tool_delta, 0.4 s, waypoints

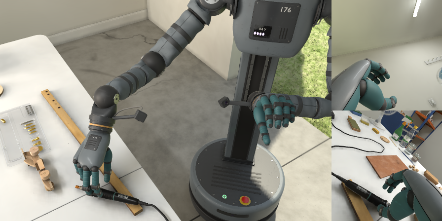R -164 718 518, 4 98 -20, -35 -17 -92, 37, tips 15 22 124, 24 74 125, 6 73 125, -10 40 66, -21 39 59. L 232 545 536, -8 9 -99, 1 100 9, 43, tips 15 -18 124, 21 -75 125, 4 -76 125, -12 -77 122, -27 -79 109. Camera 771, 0 67 74, 100 0 0

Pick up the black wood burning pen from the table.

R497495536500500500502t500498500i500499500m500501500r500500501l500500501 L500500500500500500501t500500500i500500500m500500500r500500500l500501500
